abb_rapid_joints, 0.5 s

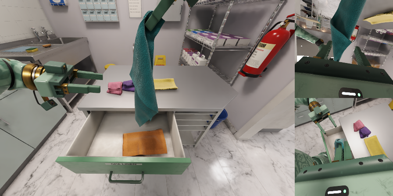R joints 131 25 -66 84 -98 99 -41, 530 -10 1209, 22 64 -74, 97 -19 12, 3. L joints 76 70 -43 121 146 -52 -26, 494 157 1063, 24 -94 -25, 97 25 -1, 69. Torso joints 182. Base. Head 0 40. Camera 225 0 1223, 77 0 -64, 0 -100 0
T_ROB_R: MoveAbsJ [130.5,25.3,-65.7,84.0,-97.7,99.1,-40.9], vmax, fine, tool0;
T_ROB_R: g_MoveTo 3.2;
T_ROB_L: MoveAbsJ [75.6,70.2,-42.9,121.0,146.2,-52.4,-25.7], vmax, fine, tool0;
T_ROB_L: g_MoveTo 68.9;
Set_torso [182.0];
Set_base [0.0,0.0,0.0];
Set_head [0.0,39.9];

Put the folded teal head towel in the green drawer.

T_ROB_R: MoveAbsJ [129.6,22.4,-66.4,73.6,-91.8,104.8,-62.7], vmax, fine, tool0;
T_ROB_R: g_MoveTo 1.2;
T_ROB_L: MoveAbsJ [77.0,66.9,-42.3,117.3,151.0,-58.7,-27.0], vmax, fine, tool0;
Set_base [0.2,0.0,0.0];
